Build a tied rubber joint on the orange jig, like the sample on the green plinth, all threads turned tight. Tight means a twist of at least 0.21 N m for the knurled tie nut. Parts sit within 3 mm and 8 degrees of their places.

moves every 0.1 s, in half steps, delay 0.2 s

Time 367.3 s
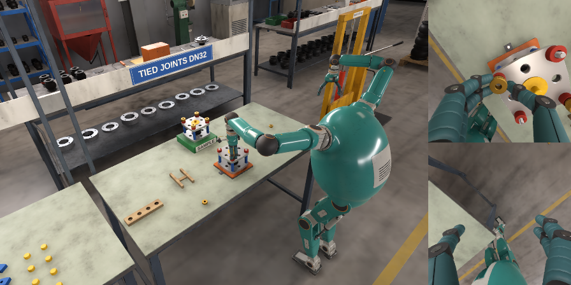C535 R690721710500600500600500498121t500430645i512568646m488568647e754663673 L518742568500600500494500600019t500519645i512481646m488483646e552679502

L500500496500616500500t500486494i500511496
L498500497500618500500t500487495m500509497
L499500498499618503500i500510496m500508497
L499500498499616503500
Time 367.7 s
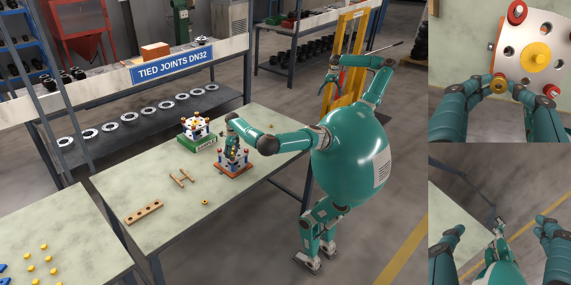C535 R690721710500600500600500498121t500430645i512568646m488568647e754663673 L518742568500600500572500570020t500519645i512481646m488483646e552679502

L499500498500616500500
L498498497500616500500e499504498
L498498497498616501500t500488496i500509497m500507498
L499500498499610503500t500486495i500511497m500509497
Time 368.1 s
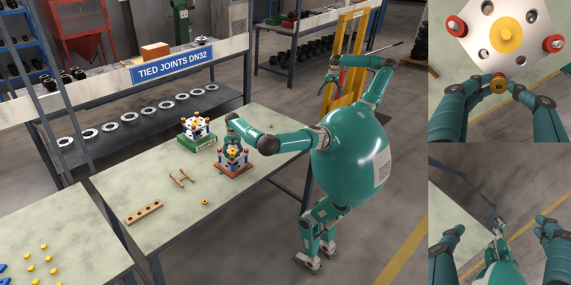C535 R690721710500600500600500498121t500430645i512568646m488568647e754663673 L518742568500600500600500491020t500519645i512481646m488483646e553679502

L499500498500570500500t500490497i500508498m500506498
Lt500491497
L500500500500504500500m500506498
Lt500492497i500508497m500505498
